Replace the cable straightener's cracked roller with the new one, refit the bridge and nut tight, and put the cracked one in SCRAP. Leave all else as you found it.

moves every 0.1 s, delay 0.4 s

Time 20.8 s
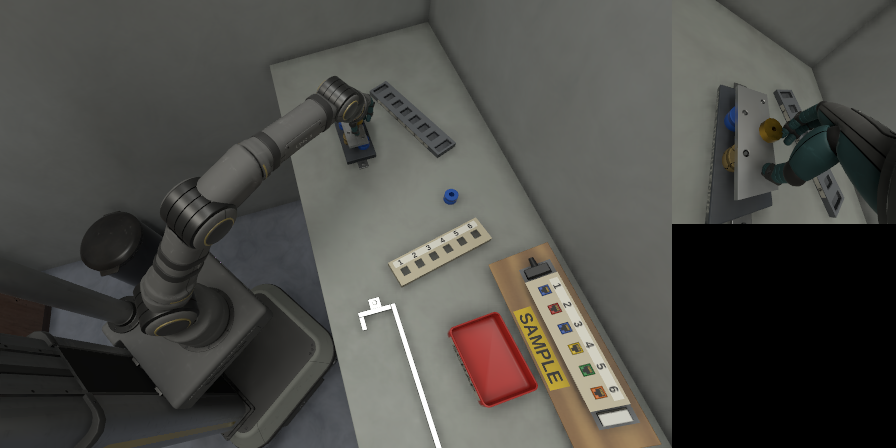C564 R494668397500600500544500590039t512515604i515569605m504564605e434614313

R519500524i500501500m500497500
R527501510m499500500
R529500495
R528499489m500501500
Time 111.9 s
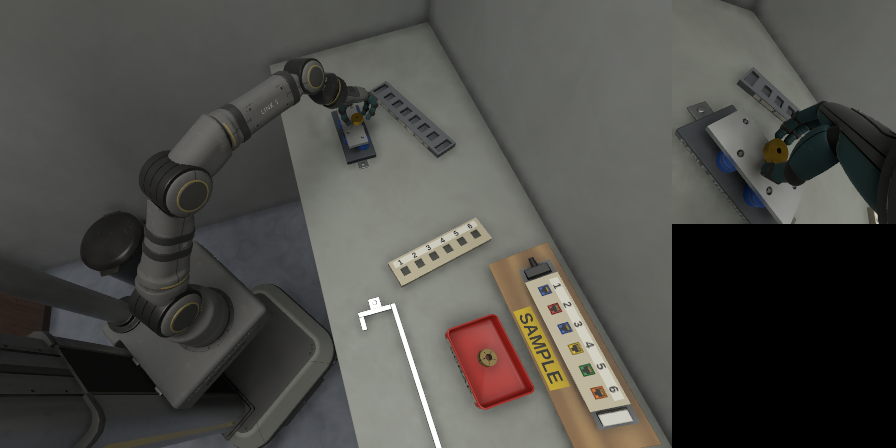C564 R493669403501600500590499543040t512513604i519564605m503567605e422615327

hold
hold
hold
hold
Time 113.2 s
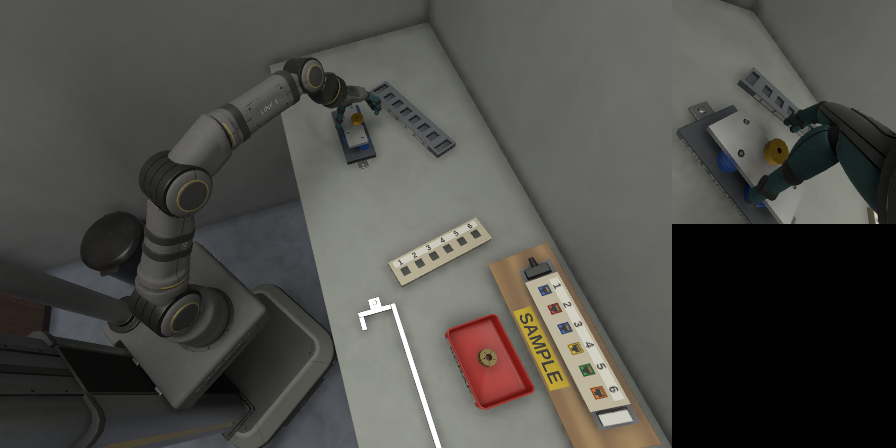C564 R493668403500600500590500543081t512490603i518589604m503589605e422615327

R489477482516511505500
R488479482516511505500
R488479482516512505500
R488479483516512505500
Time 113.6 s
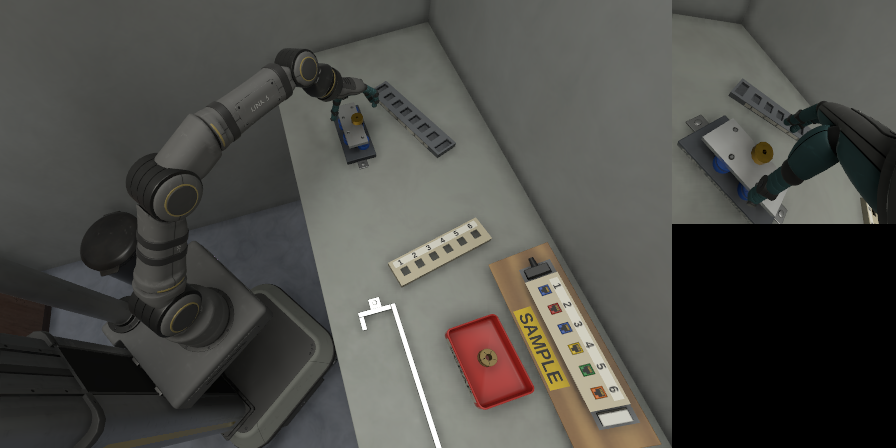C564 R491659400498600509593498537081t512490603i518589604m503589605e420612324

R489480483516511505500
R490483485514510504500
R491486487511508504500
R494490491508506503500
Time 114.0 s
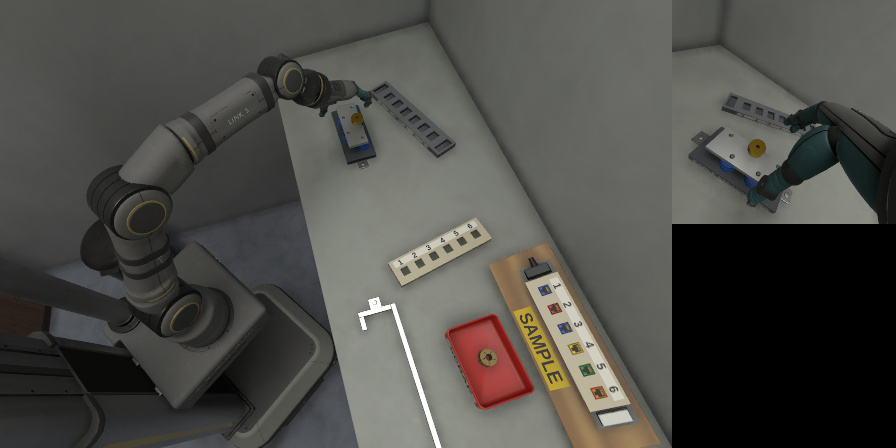C564 R486650395496595530597497522081t512490603i518589604m503589605e413604313

R497493494505504502500
hold
hold
R500500500500500500500
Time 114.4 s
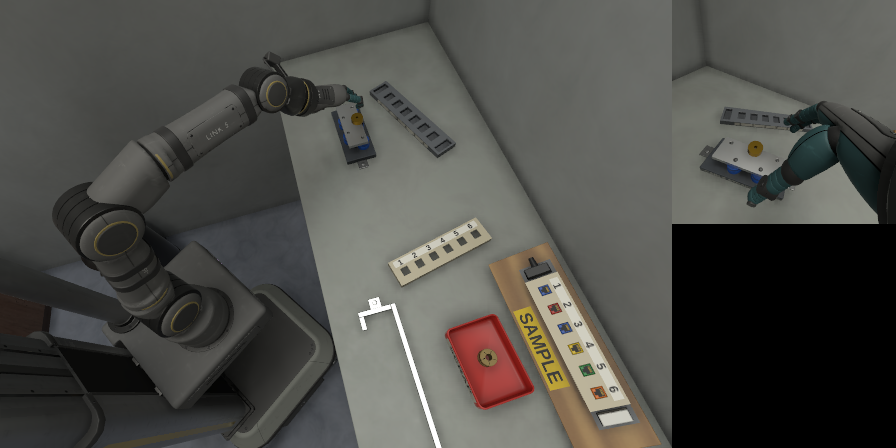C564 R482644390496588547600499510081t512490603i518589604m503589605e407600304

hold
hold
hold
hold
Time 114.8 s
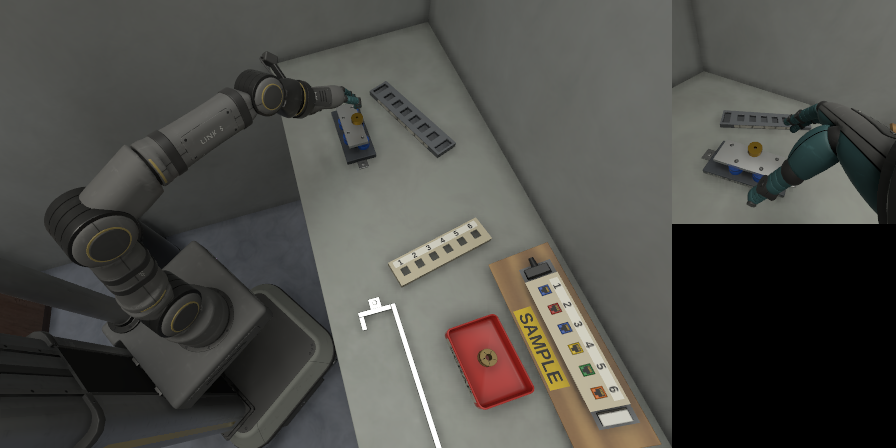C564 R481643389497587550600500507081t512490603i518589604m503589605e406600302

hold
hold
hold
hold
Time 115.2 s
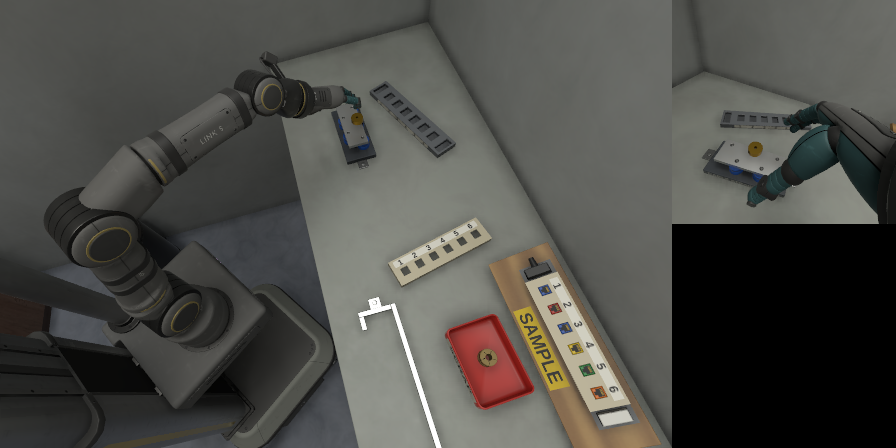C564 R481643389497587550600500507081t512490603i518589604m503589605e405600302

hold
hold
hold
hold
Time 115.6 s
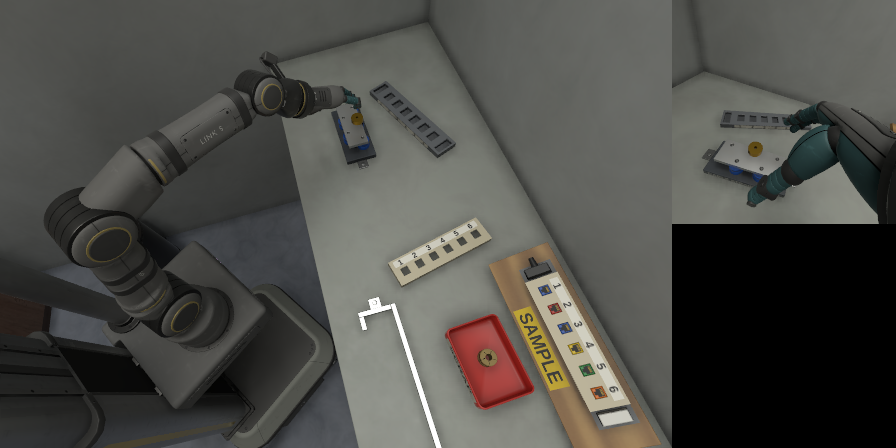C564 R481643389497587550600500507081t512490603i518589604m503589605e406600302

done
